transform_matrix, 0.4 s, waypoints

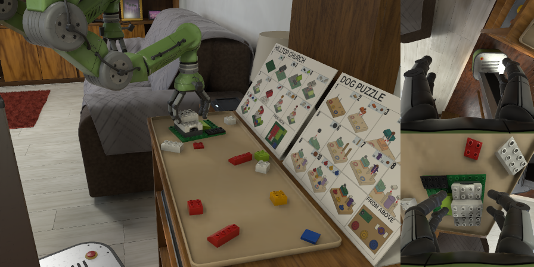R 474 -87 75, 0 -1 -100, -99 15 -1, 75, tips 19 -45 146, 18 46 146, -18 48 147, -18 -48 147. L 392 321 190, 0 0 -100, 0 -100 0, 126, tips 18 74 147, 18 -74 147, -18 -74 147, -18 74 147. Base. Camera -147 -1058 523, 52 75 -41, 83 -56 0
right matrix: -0.150 -0.989 0.005 0.474 -0.989 0.150 -0.010 -0.087 0.009 -0.006 -1.000 0.075; gripper: 0.075; thumb: 0.019 -0.045 0.146; index: 0.018 0.046 0.146; middle: -0.018 0.048 0.147; ring: -0.018 -0.048 0.147
left matrix: 1.000 -0.001 -0.001 0.392 -0.001 -1.000 0.001 0.321 -0.001 -0.001 -1.000 0.190; gripper: 0.126; thumb: 0.018 0.074 0.147; index: 0.018 -0.074 0.147; middle: -0.018 -0.074 0.147; ring: -0.018 0.074 0.147
base: 0.000 0.000 0.000

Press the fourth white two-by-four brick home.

right matrix: -0.037 -0.999 0.016 0.478 -0.999 0.037 -0.007 -0.082 0.006 -0.016 -1.000 0.082; thumb: 0.019 -0.046 0.146
left matrix: 1.000 -0.001 0.000 0.392 -0.001 -1.000 0.001 0.321 0.000 -0.001 -1.000 0.190
